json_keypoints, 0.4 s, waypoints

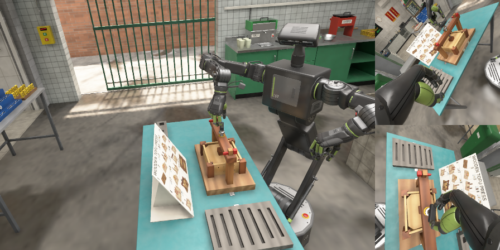R 463 -94 298, -33 -13 -94, 88 32 -35, 35, tips 15 22 125, 24 71 126, 6 72 125, -10 40 66, -21 39 59. L 403 381 310, 1 0 -100, -50 87 0, 19, tips 15 -30 125, 24 -64 126, 6 -64 125, -10 -41 66, -22 -39 59. Base. Camera 1234 694 903, -50 -71 -49, -80 60 -6
{"right": {"points": [502.4, -79.0, 410.2, 438.8, -102.7, 307.5, 487.2, -85.4, 288.2], "thumb": [14.7, 21.9, 124.9], "index": [23.8, 71.4, 125.6], "middle": [6.1, 72.2, 125.0], "ring": [-9.7, 39.9, 65.8], "little": [-21.3, 39.0, 59.4]}, "left": {"points": [401.7, 381.1, 429.9, 392.8, 397.9, 309.8, 412.3, 364.0, 310.0], "thumb": [14.7, -29.6, 124.6], "index": [24.1, -63.6, 125.8], "middle": [6.1, -63.9, 125.4], "ring": [-9.7, -40.6, 66.3], "little": [-21.5, -39.1, 59.4]}, "base": [0.0, 0.0, 0.000]}

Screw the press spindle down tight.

{"right": {"points": [474.3, -52.4, 411.0, 453.9, -117.1, 308.2, 469.1, -68.2, 289.0], "thumb": [14.6, 22.0, 124.9], "index": [23.8, 71.3, 125.6], "middle": [6.1, 72.0, 125.0], "ring": [-9.7, 40.4, 65.5], "little": [-21.1, 39.0, 59.5]}, "left": {"points": [401.7, 381.2, 429.9, 392.8, 398.2, 309.8, 412.3, 364.1, 310.0], "thumb": [14.9, -29.1, 124.6], "middle": [6.3, -64.5, 125.4], "ring": [-9.8, -40.6, 66.4], "little": [-21.1, -39.0, 58.9]}}
